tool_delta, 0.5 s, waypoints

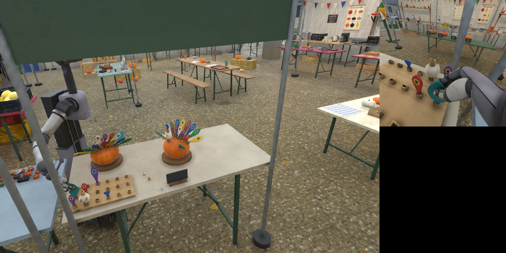R -720 835 992, 62 75 23, 35 0 -94, 2, tips 12 30 105, 20 45 106, 6 45 105, -9 33 55. Base. Camera 936, -2 43 90, 100 5 0

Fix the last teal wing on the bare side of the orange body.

R510500488500501500498t505536480i496485492m498481489r500500495 B500500500
